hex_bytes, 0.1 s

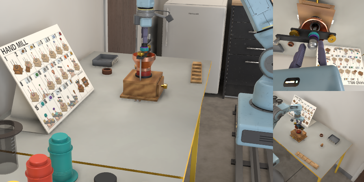R 38 328 1456, 0 100 0, 11 0 -99, 37. Base. Camera 1312, 1 35 94, 100 -2 0

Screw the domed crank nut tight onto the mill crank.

8268007FA7EA80157B7E0800800800
